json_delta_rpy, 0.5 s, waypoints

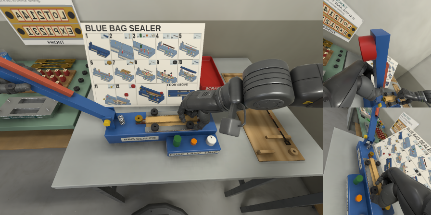R 395 -113 89, 0 0 -100, 65 76 0, 17, tips 15 25 124, 15 69 126, 7 43 74, -10 40 66, -21 39 60. L 432 269 243, -3 -99 -17, -100 3 0, 16, tips 15 -24 124, 15 -66 126, 6 -45 62, -10 -43 55, -22 -41 51. Base. Head -4 40. Camera 166 -5 447, 64 -5 -77, -7 -100 1

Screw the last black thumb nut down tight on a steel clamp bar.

{"right": {"position": {"x": -0.1, "y": -1.2, "z": -1.5}, "rotation": {"roll": 0.0, "pitch": 0.1, "yaw": -15.7}, "grip": 0.00, "thumb": {"thumb_x": 0.2, "thumb_y": 12.6, "thumb_z": -2.7}, "index": {"index_x": 0.9, "index_y": -14.7, "index_z": -3.8}, "middle": {"middle_x": 0.0, "middle_y": 0.0, "middle_z": -3.0}, "ring": {"ring_x": 0.0, "ring_y": 0.0, "ring_z": -3.0}, "little": {"little_x": 0.0, "little_y": 0.0, "little_z": -3.0}}, "left": {"position": {"x": -0.1, "y": 0.0, "z": 0.5}, "grip": 0.01, "thumb": {"thumb_x": 2.9, "thumb_y": -14.4, "thumb_z": -3.8}, "index": {"index_x": 2.0, "index_y": 15.1, "index_z": -4.2}, "middle": {"middle_x": 0.0, "middle_y": -0.1, "middle_z": 0.0}, "ring": {"ring_x": -0.1, "ring_y": -0.2, "ring_z": -0.3}, "little": {"little_x": 0.4, "little_y": 0.0, "little_z": 0.0}}, "base": {"forward": 0.1, "left": -0.1, "turn_left": 0.0}}
